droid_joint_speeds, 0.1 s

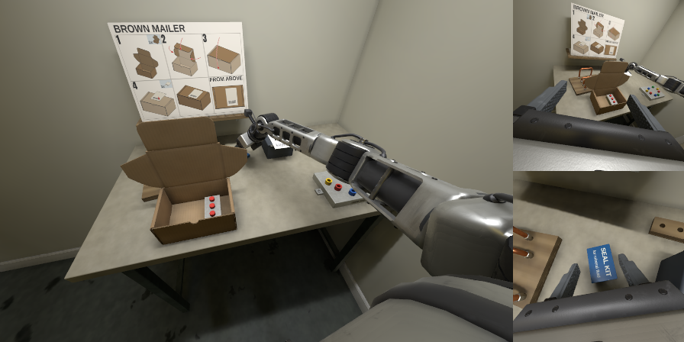R joints 66 24 -62 47 -111 45 -10, 713 -201 58, 61 28 -74, 42 -91 0, 71. L joints 11 47 57 140 -77 92 6, 314 294 377, 77 -56 -30, -58 -81 4, 110. Torso joints 471. Base. Head -22 42. Camera 118 -31 471, 69 -28 -67, -37 -93 0

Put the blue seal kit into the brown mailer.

[0.00, -0.54, 0.09, -1.05, 0.27, -0.30, -0.71, 0.36, 0.00, 0.00, -0.02, -0.02, -0.02, -0.01, -0.02, 0.00, -0.001, 0.000, 0.000, 0.00, 0.00, 0.00]
